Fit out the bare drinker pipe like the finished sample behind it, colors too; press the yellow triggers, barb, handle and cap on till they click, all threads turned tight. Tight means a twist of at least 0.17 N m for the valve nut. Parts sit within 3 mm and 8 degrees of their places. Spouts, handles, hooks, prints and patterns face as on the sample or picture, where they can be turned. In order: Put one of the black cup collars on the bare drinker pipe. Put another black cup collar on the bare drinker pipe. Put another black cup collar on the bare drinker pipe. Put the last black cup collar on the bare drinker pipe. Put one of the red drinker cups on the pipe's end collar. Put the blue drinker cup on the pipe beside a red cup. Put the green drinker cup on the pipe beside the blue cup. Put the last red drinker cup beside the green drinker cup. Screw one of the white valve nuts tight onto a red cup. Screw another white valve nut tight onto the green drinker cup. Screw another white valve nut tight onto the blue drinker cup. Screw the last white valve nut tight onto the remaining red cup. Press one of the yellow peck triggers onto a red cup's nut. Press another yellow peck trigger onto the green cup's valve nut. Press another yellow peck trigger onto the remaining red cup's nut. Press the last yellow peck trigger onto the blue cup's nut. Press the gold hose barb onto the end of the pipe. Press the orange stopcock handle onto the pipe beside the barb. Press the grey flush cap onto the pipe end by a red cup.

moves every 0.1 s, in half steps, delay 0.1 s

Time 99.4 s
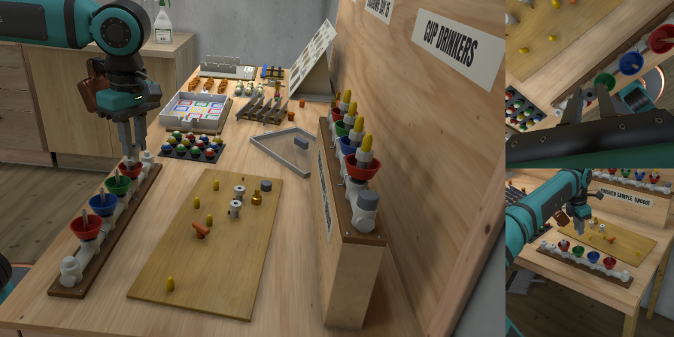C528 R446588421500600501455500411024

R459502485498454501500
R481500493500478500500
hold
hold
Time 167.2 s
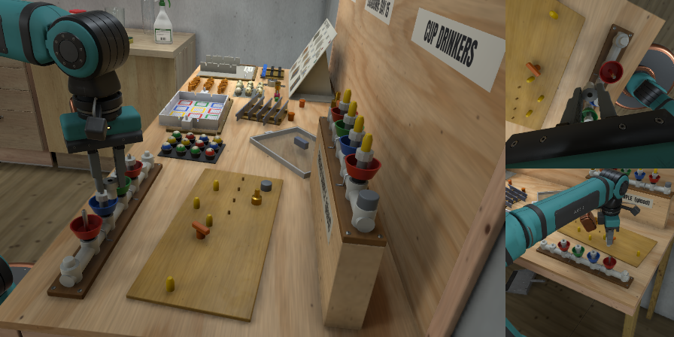C528 R445588388500600500418501443024

R448498472499430502500
R470500484499458501500
R487500492
hold
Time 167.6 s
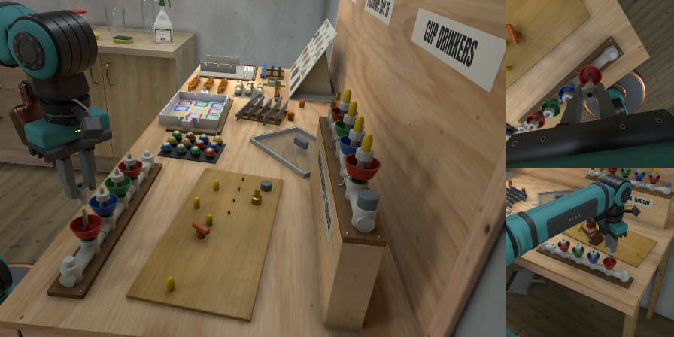C528 R436588383500600500447500415024

hold
R498508501500498500500
R498518501500496500500
R498526501500496500500
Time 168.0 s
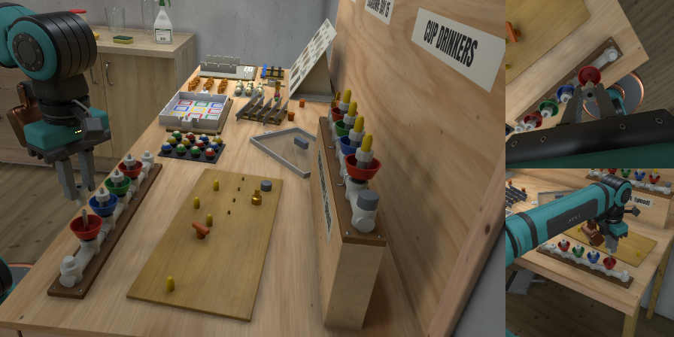C528 R436589383499600500449500414024

R498530501
R498540501
R498550501
R498548501
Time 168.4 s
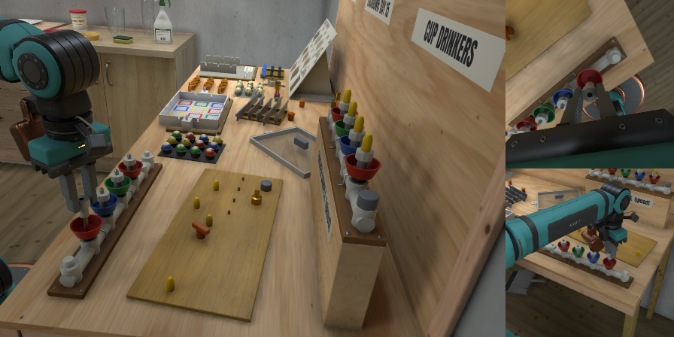C528 R436595383499600500450500414024

R497536499500504500500
R497518499500528500500
R497506499500556500500
R498504501500590500500
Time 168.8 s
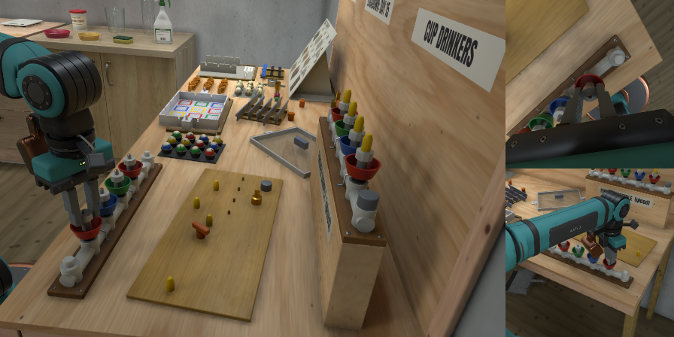C528 R436601383500600500441500419024

R498504501500614500500
R499504501500628500500
R497504501500630500500
R497504501500630500500
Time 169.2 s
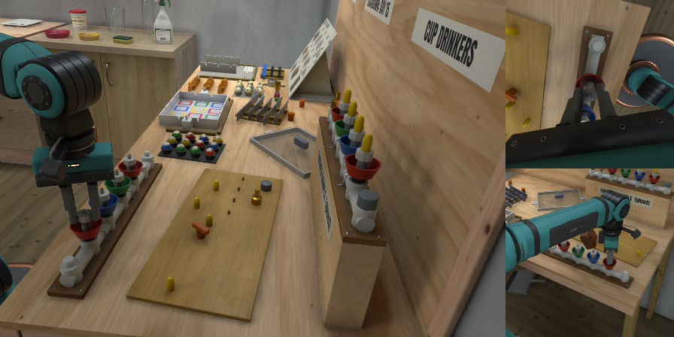C528 R436601383499600500403500477024

R498504502500632500500
R498504500500632500500
R500504500500632500500
R500504500500630500500
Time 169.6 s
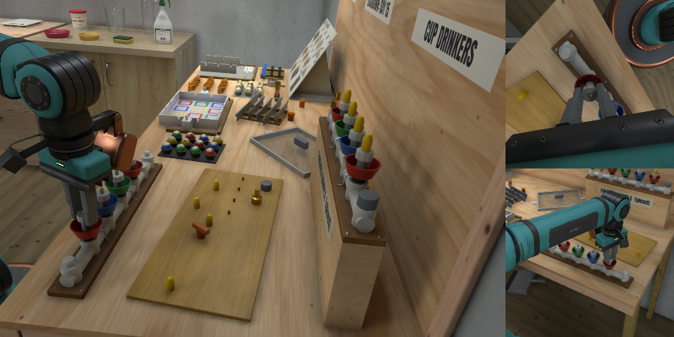C528 R436601383500600501417500556024

R500504500500632500500
R500502500500632500500
R500502500500632500500
R500502500500630500500
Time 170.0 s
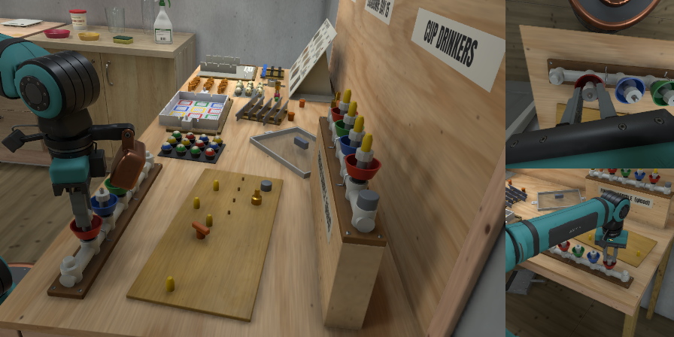C528 R436601383500600500486500599024

R500502500500630500500
R500502500500632500500
R500502500500632500500
R500502500500632500500
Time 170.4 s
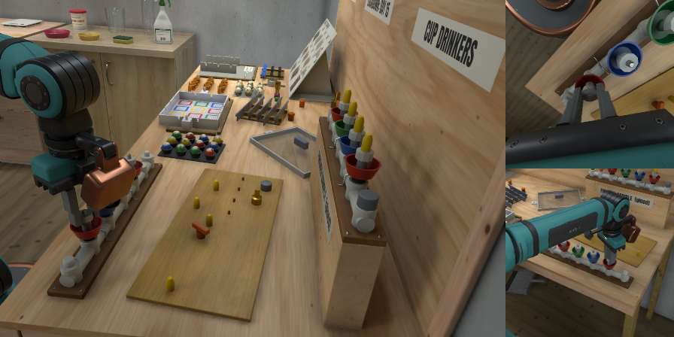C528 R436601383500600500564500577024

R500502500500632500500
R500502500500632500500
R499502497500632500500
R498502498500630500500
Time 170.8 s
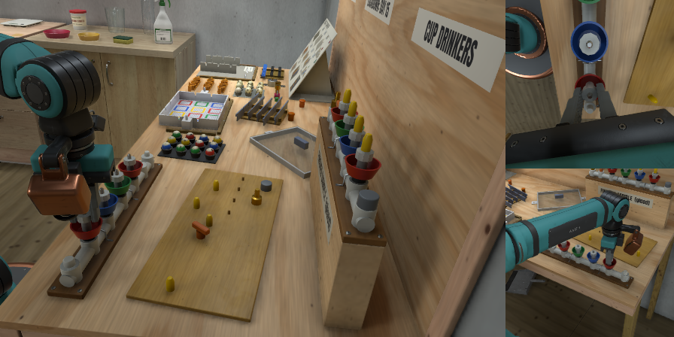C528 R436601383500600500600500504024

R500502498500630500500
R499502498500632500500
R499502498500632500500
R499502498500632500500
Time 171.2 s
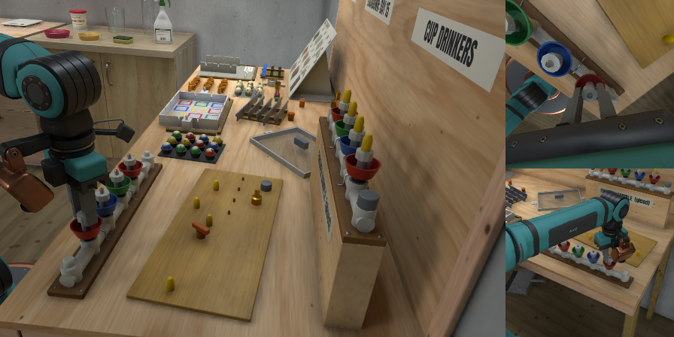C528 R436602383500600500570500429024

R498502499500628500500
R498502499500612500500
R498502499500590500500
R498502500500556500500
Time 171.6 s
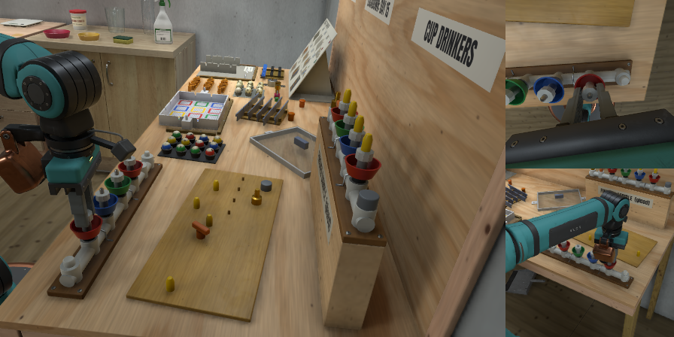C528 R436602383500600500502500400024

hold
hold
hold
R498502500500500500511
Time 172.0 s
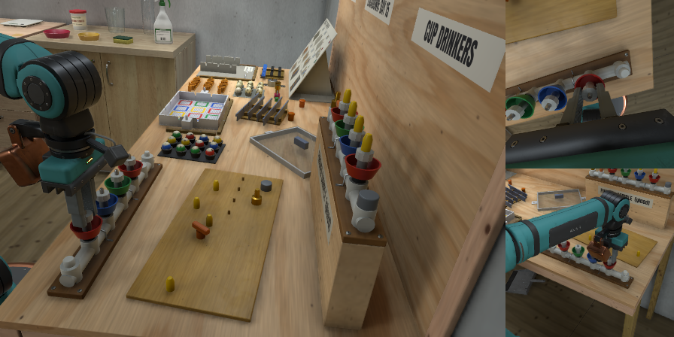C528 R436602383500600500484500401024

hold
hold
hold
R498496500500496500500
R498496500500474500500
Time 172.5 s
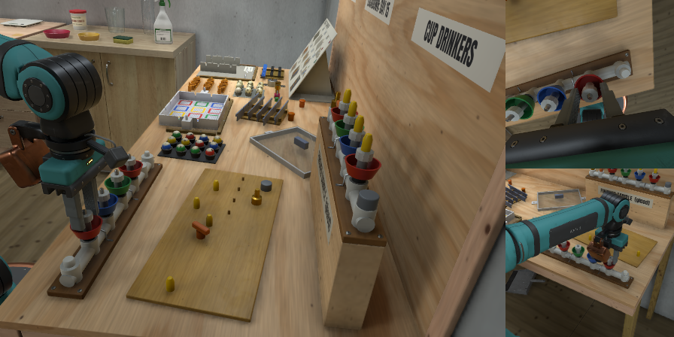C528 R436602383500600500484500401035

R498498500500444500500
R498498500500410500500
R498498500500386500500
R498498500500374500500
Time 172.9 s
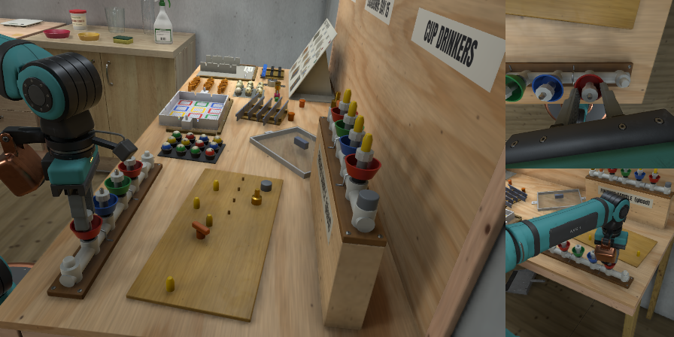C528 R436602383500600500524500403035

R498498499500370500500
R497498501500370500500
R499498501500370500500
R498498501500370500500
